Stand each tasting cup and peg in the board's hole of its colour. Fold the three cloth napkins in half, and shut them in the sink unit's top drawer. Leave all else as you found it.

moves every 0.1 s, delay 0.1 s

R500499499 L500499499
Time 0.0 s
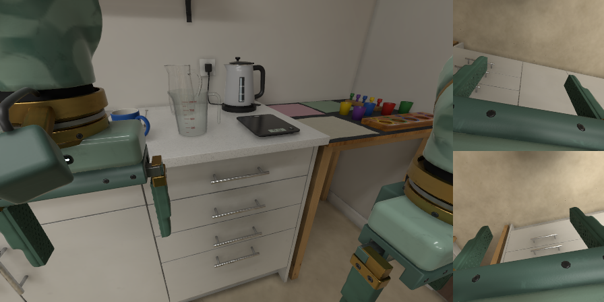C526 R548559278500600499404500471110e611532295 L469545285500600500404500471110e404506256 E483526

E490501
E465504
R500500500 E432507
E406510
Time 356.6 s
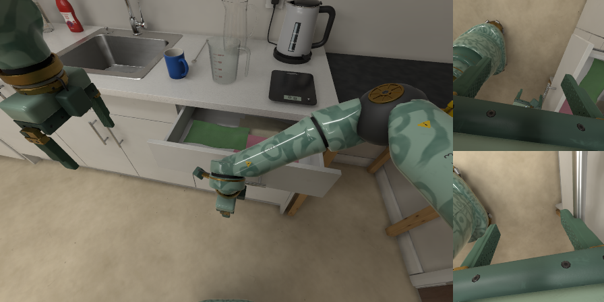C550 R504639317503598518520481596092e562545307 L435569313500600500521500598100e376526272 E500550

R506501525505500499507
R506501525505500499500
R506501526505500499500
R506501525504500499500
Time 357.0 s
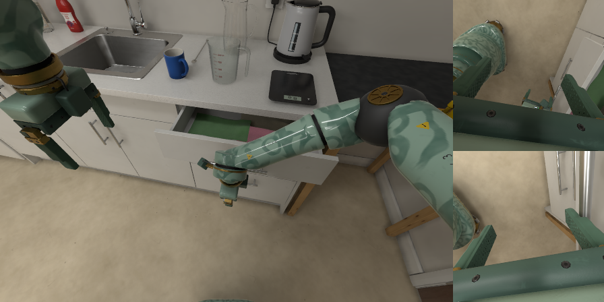C550 R507640329505597525520475595099e562546307 L435569313500600500521500598100e376526272 E500550

R505500525503500499500
R505500525503500499500
R506500525504500499500
R506500525504500499500
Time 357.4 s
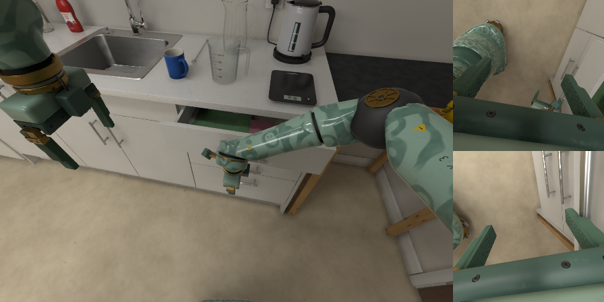C550 R509641341506595529519470593099e562547307 L435569313500600500521500598100e376526272 E500550

R506499525504500499500
R505499525
R505499525503500500500
R505499525504500499500
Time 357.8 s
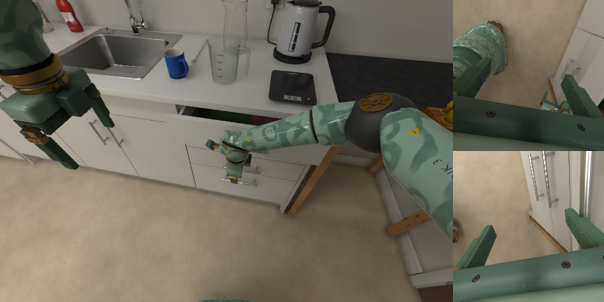C550 R511642351506595532519467593099e561549307 L435569313500600500521500598100e376526272 E500550

R506499525504501499500
R505499525504501499500
R506499525504500499500
R505498523504500499500
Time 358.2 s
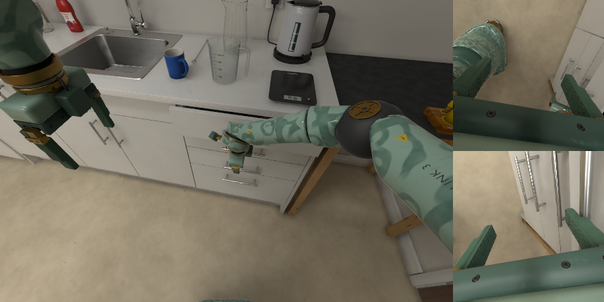C550 R514643362508593536519464591099e558552306 L435569313500600500521500598100e376526272 E500550

R505498521504500499500
R504498516
R502498511
R501498505502500500500
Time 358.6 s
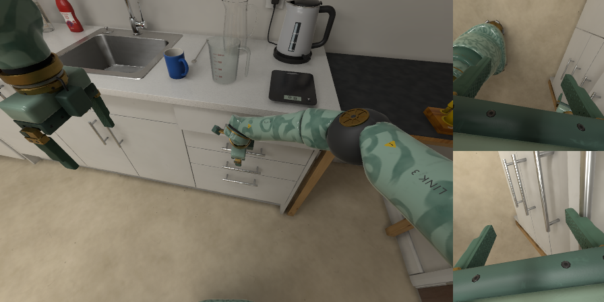C550 R515643370508592538519461590099e555555305 L435569313500600500521500598100e376526272 E500550

hold
hold
hold
R500498501
R500498503
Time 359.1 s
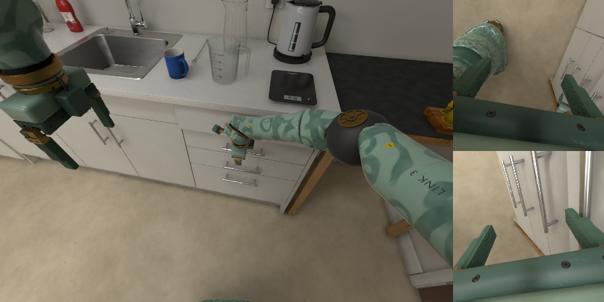C550 R515643370508592539519460590099e555555305 L435569313500600500521500598100e376526272 E500550

R501498504
R501498504
R501498504
R501498504
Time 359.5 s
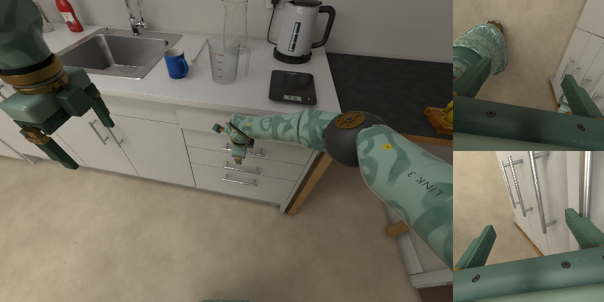C550 R516643372508592539519460590099e554556305 L435569313500600500521500598100e376526272 E500550

R501498504
R501498504
R501498504
R501497503
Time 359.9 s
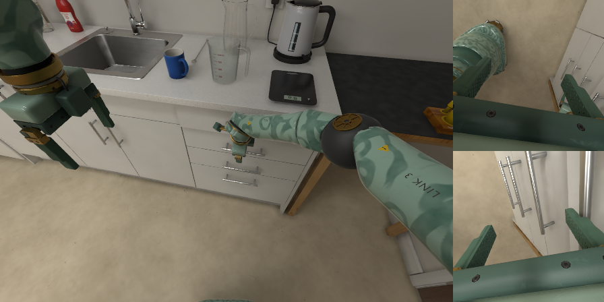C550 R516643373507592539519460590099e553557304 L435569313500600500521500598100e376526272 E500550

R500497503
R500498503
R500499503
R501500503
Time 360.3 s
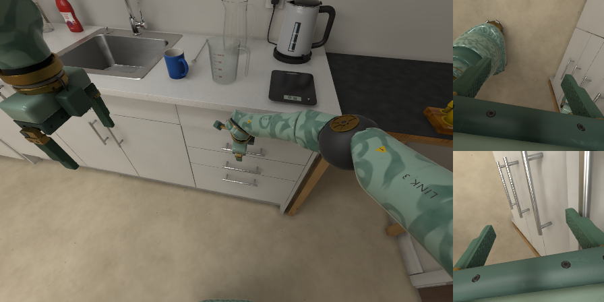C550 R516643375508592539519460590100e552557304 L435569313500600500521500598100e376526272 E500550

R501500503
R501500502
R501500502
R501499503
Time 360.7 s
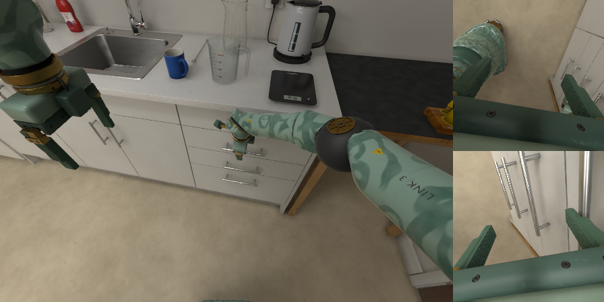C550 R517643376508591540519460590099e551558304 L435569313500600500521500598100e376526272 E500550

R501499504
R501499505
R500500500
hold
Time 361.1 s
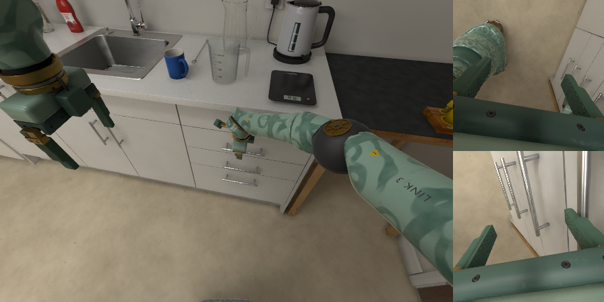C550 R517643377508591540519459589099e550558304 L435569313500600500521500598100e376526272 E500550

hold
hold
hold
hold
R499497493
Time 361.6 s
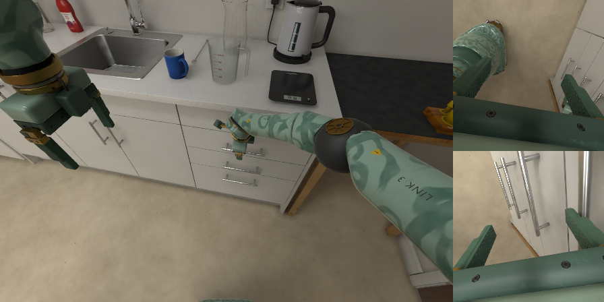C550 R516643377508591540519459589099e550558304 L435569313500600500521500598100e376526272 E500550

R497495484
R496492472
R496488463
R501484461498500500500
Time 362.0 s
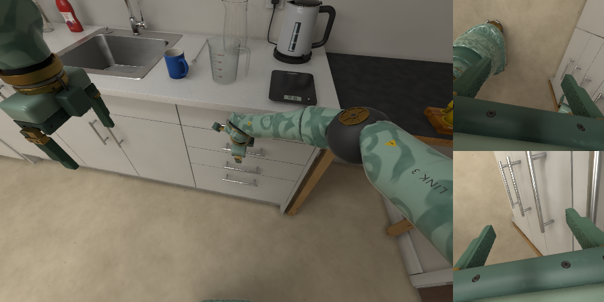C550 R515641370508591540519459589100e556553306 L435569313500600499521500598100e376526272 E500550

R507481462497500500503
R513479465496501501500
R518477468495501501500
R520476470494500500500
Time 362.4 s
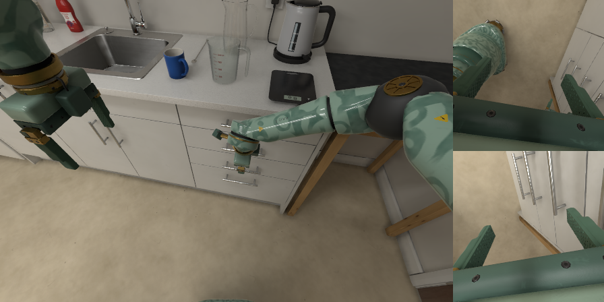C550 R518632353507592538519462590103e568541307 L435569313500600499521500598100e376526272 E500550

R521475470494500500500
R521475470494500501500
R521476471494500501503
R521476471495501500500
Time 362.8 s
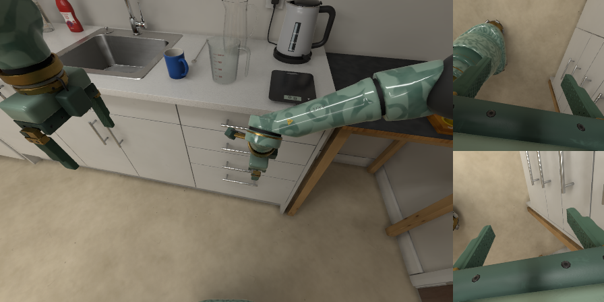C550 R527621340506595531519469593103e581530305 L435569313500600499521500598100e376526272 E500550

R521475470495501500500
R521475470494500500500
R521475470494500500500
R522475470495500501500
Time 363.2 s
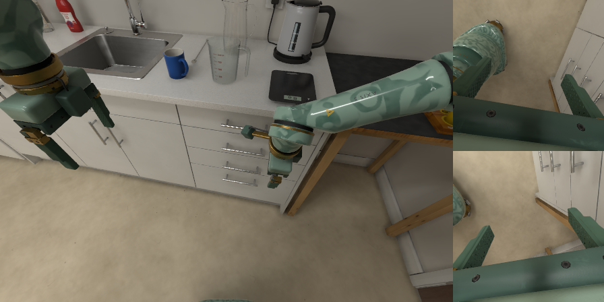C550 R536610327505597524520476595106e594521299 L435569313500600499521500598100e376526272 E500550

R521475471495500501504
R520477472494501500500
R517479475495500500500
R513484481496500500500
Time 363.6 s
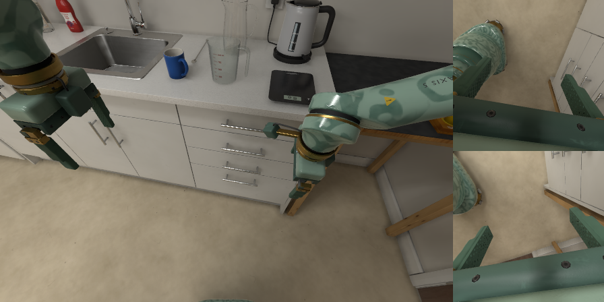C550 R544599315503598517520482596110e606514290 L435569313500600499521500598100e376526272 E500550

R509489487
R505494494
hold
R500500499
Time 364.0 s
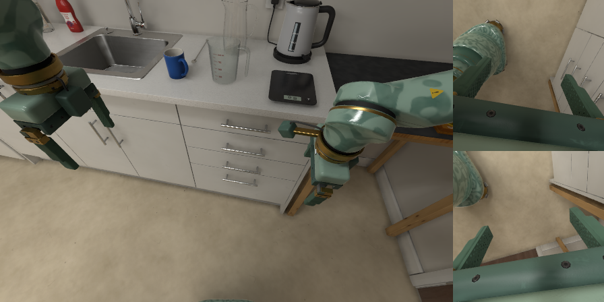C550 R549594309503599514520485597110e611511285 L435569313500600500521500598100e376526272 E500550

R500500499
hold
hold
hold
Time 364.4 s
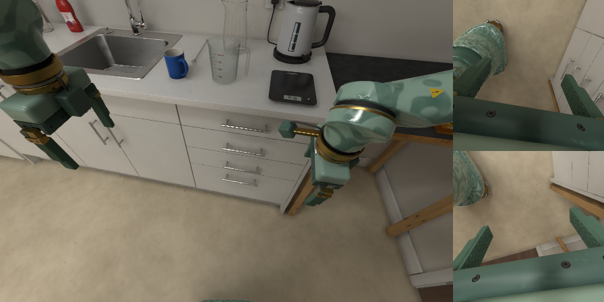C550 R549594309503599514520486597110e611511285 L435569313500600500521500598100e376526272 E500550

hold
hold
hold
hold
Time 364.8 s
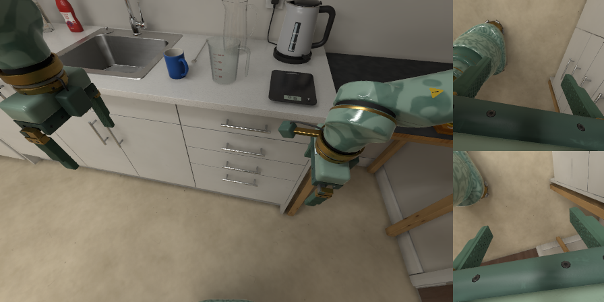C550 R549594309503599514520486597110e611511285 L435569313500600500521500598100e376526272 E500550

done
